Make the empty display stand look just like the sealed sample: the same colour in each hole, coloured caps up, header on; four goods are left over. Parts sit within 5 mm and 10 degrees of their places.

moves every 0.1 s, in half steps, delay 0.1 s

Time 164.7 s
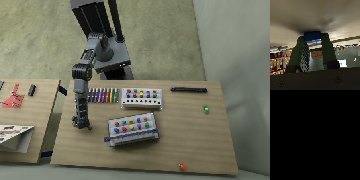C568 R366767298438574527461501408023e408680353

R513454509496502496500
R537452523493506489500
R557464538489510481500
R575468549484512475500
R584466556482514471500
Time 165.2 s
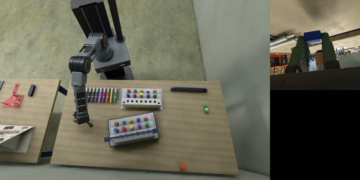C568 R376758304447582524457498410023e410666357

R588466558480514471500
R588468558480514471500
R588468558480514471500
R590468558482516471500
R592470557482516471500
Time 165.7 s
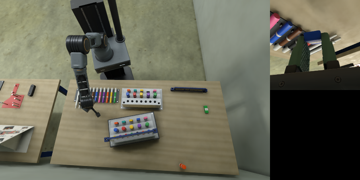C568 R400748320473596511445494417023e416642373

R593470553480516471500
R593470553480516473500
R595470551480518473500
R597472549480518473500
R597474545480518473500
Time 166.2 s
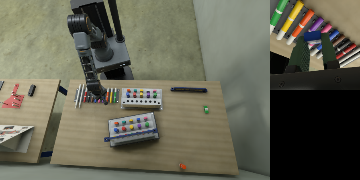C568 R425740335499600494431495428023e421628392

R599476543480518471500
R599476541480518473500
R600478537480518473500
R600482533480520473500
R602486529480522477500
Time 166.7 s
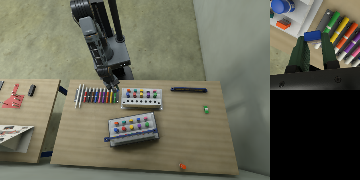C568 R452734346520594474419501442023e425621409

R603488523481522479500
R581494514485518485500
R556498508489514491500
R544498503490510495500
R542498503492510497500
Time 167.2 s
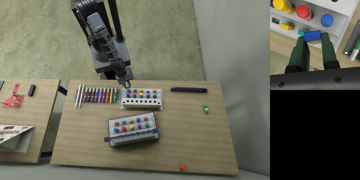C568 R472733351527586456410505456023e430621413

R544500505492512495500
R564506504488518495500
R588512504482524497500
R598520505480530499500
R594524505480532499500
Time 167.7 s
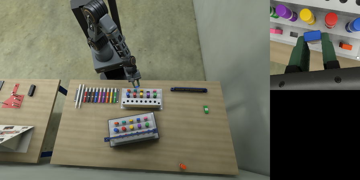C568 R490735352520579442404503472023e441624410

R582532504482532499500
R568542503484530501500
R548552503488526503500
R528554506490520503500
R512546505494512502500
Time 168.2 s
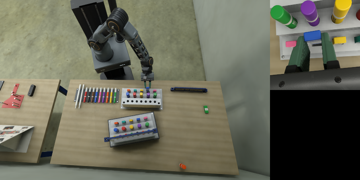C568 R509747353500569427400500500023e467638407

R504534500
R500518500
R498506500
hold
hold
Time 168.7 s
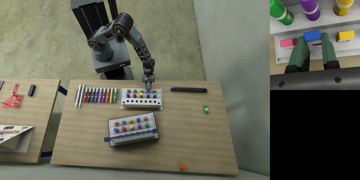C568 R509753354497567426400499503023e473644406

R500504500
R500510502
R500516502
R500520500
R500522500
R500522500
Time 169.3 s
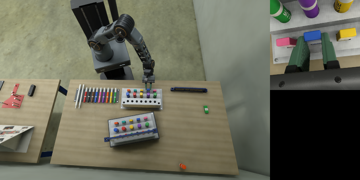C568 R509756354497567426400499503023e475647406

R500516500
R500508500
R498504500
hold
hold
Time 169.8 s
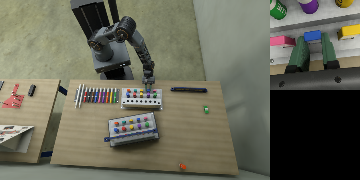C568 R509760354497567426400499503023e477649405

R500500500500500500511
hold
hold
hold
hold
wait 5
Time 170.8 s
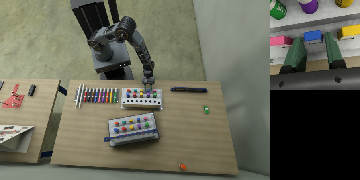C568 R509760354497567426400499503034e477649405

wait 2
R502474502
R502448504
R492442505504498496500
R474452504510496495500
R446466502519494491500
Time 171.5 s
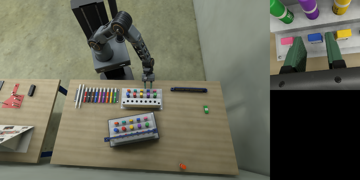C568 R508750355499569428400501502034e472643407

R421480505525492488488
R407490506529492484500
R403496505533494484500
R403500505535494488500
R410502504535494490500
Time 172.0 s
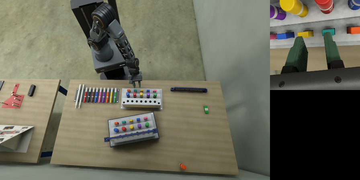C568 R486746356513585449401514497026e451629406

R430504501527496492500
R452506499518496495500
R462508499516498499500
R464508495514498499500
R460506493516498497500
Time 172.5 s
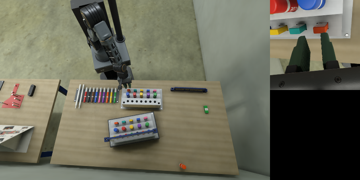C568 R470747356520593469402520497022e438625404

R442510492526498500500
R425514487534498500500
R417518482538498503500
R419516478538496503500
R419514478538496505500
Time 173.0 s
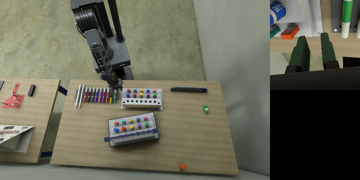C568 R452750353521598497402521501022e431626396

R421514476538498507500
R421512476537498509500
R421510476535498508500
R421508476535498508500
R421508476537498509500
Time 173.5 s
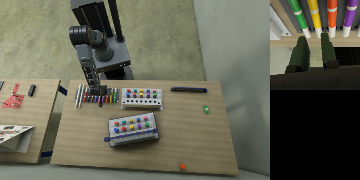C568 R430753347515594532401514505022e422635381

R423508477537496511500
R423508477535496510500
R425506477535498508500
R431506479533498508500
R445508488526496508500
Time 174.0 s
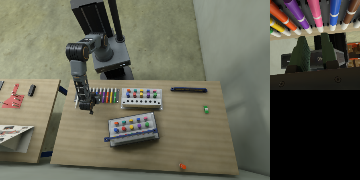C568 R408754341506578562400504506022e413650366

R462512497520498505500
R481518509
R495520516
R501512512500498500500
hold
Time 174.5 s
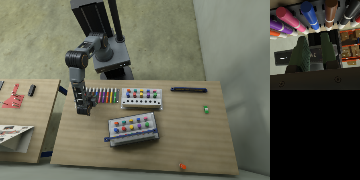C568 R401758342503570571400500505022e409658361

hold
hold
R501514514
R500528526
R500530530
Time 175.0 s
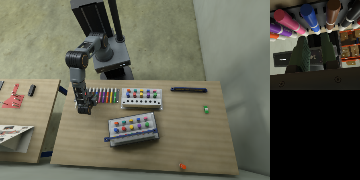C568 R401760344503570571400500504022e409659361

R500526526
R501520520
R501514514
R501508508
hold
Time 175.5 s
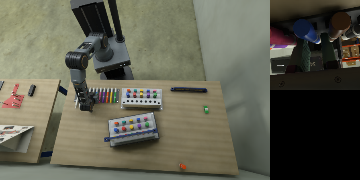C568 R401766350503570571400500504022e408660360

hold
R500500500500500500478
hold
hold
hold
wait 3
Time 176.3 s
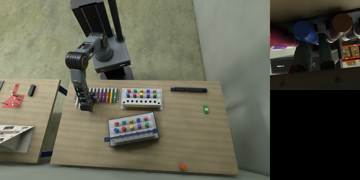C568 R401766350503570571400500504015e408660360

hold
R502476498
R508454497498500502500
R527444488490500505500
R548442475481500507500
R568442467473500508500
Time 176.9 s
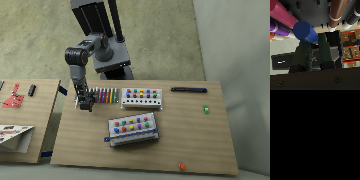C568 R404758348502573568400498504014e410653364

R579446461469502510500
R585450460467502510500
R587454460465500508500
R589456462463500507500
R589458462463502507500
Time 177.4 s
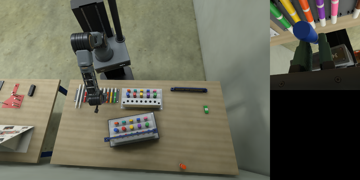C568 R425744338494589545401491506014e424639376

R591458462463502507500
R591460464463502507500
R591464466463500507500
R592468468464500505500
R596472471462500503500
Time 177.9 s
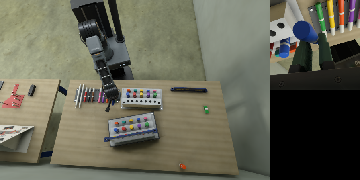C568 R450733328487599511402486511014e434632387

R600478475462500503500
R603484483464500501500
R605490491464500501500
R606492499464500501500
R608496506464500499500
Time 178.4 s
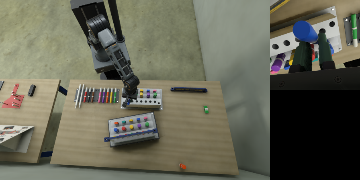C568 R478727323484596476402487516014e445632392

R608498508462498499500
R605500511464498499500
R603502513464498497500
R595504515464498495500
R579508514470498496500
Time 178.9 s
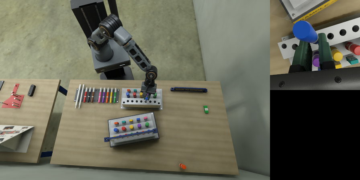C568 R508727325485582445402494518014e460638397

R559514510476498498500
R532524504486498499500
R510530501
R500520500
hold
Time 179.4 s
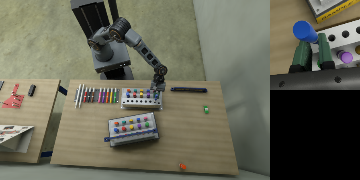C568 R521732328487571431401499517014e470645398

hold
hold
R500504500
R500510500
R500516500
R498518500
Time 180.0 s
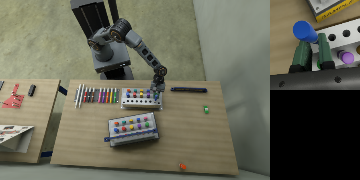C568 R521734328487571431401499517014e471646398

R498524500
R500528500
R500530500
R500528500
R500520500
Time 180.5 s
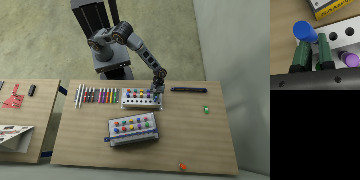C568 R521741328487571431401499517014e473649396

R500508500
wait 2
R500500500
hold
R500500500500500500510
R500500500500500500507
hold
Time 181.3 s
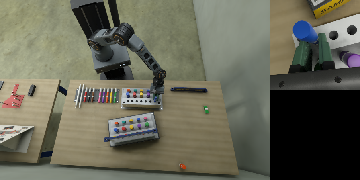C568 R521743328487571431401499517014e474651396

hold
hold
hold
hold
hold
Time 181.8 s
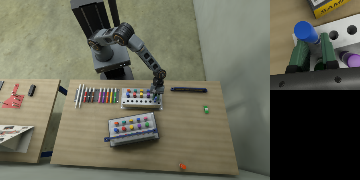C568 R521743328487571431401499517021e474651396

hold
hold
hold
hold
hold
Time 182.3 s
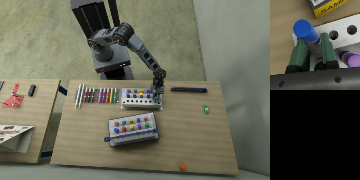C568 R521743328487571431401499517021e474651396

R499482512
R498462526
R492454535502500500500
R479460537508500503500
R461470537518500503500
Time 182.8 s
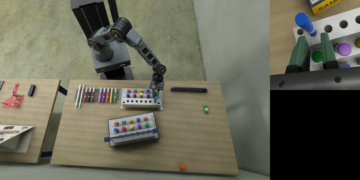C568 R520736334487572432401498517021e471646399

R441480536526502502500
R426490527532502500500
R421498515536502501500
R415502506538502503500
R412502504538502501500
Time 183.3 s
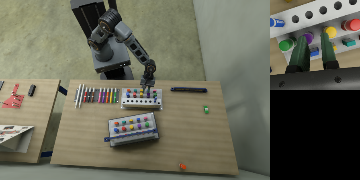C568 R502732341485588454402492517021e458634402

R410502504538502499500
R410502504536502499500
R410504504536500499500
R410506504536500499500
R411508506536500497500
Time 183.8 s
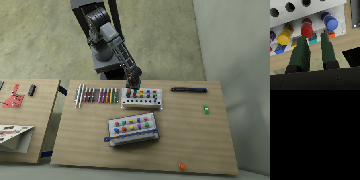C568 R477733342486598487402488514021e445629399

R413510508536500497500
R415516508536498495500
R419522506536498495500
R421528507534498494500
R423532509535498492500
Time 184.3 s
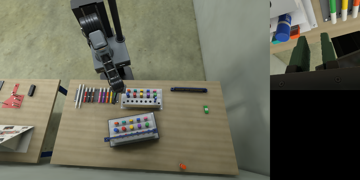C568 R454737344491597521401489509021e436630392

R425534511535498492500
R425534511535498490500
R425534511533498490500
R429534513533498490500
R439534512527498492500
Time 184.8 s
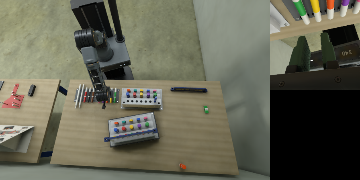C568 R434746347500586551400496505021e428638378

R453534509521500493500
R474532504512500497500
R492532501
R500520500
hold
